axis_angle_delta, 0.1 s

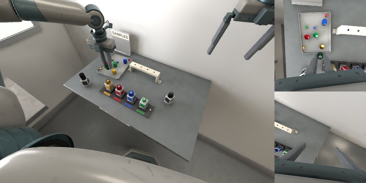R 583 -242 269, 0 0 -100, 0 -100 0, 128. L 573 312 91, 0 0 -100, -7 -100 0, 23. Base. Camera 126 18 536, 56 14 -81, 25 -97 0

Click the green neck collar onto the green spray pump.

right position: 0.0 0.0 0.0
left position: -3.8 -5.7 1.7; rotation: -0.48 0.84 -0.25 0.4; gripper: 0.0
base: 0.0 0.0 0.0
